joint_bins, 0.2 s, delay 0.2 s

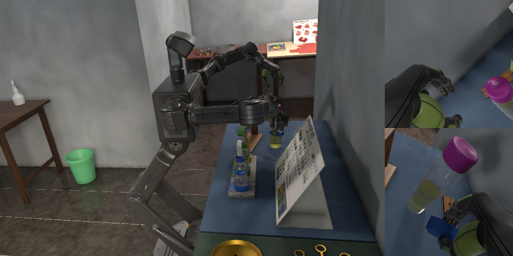R joints 97 15 -104 98 72 -45 37, 457 96 940, 1 0 -100, 56 83 0, 19, tips 15 31 124, 24 64 125, 6 65 125, -10 42 57, -22 42 51. L joints 103 76 -77 121 82 -75 36, 450 290 1116, 10 -3 -99, -97 21 -11, 39, tips 15 -20 124, 24 -74 125, 6 -74 125, -10 -40 66, -21 -39 60. Torso joints 409. Base. Camera 396 -1357 1642, -22 89 -41, 98 19 -11

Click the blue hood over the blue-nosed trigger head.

128 128 129 128 129 127 128 11 128 128 128 128 128 128 128 128 128 128 128 128 128 128 128 128 128 128 128 128 128 128 104 128 128 128 128 128 128 128 128 128 128 128 128 128 128 128 128 128 128 128
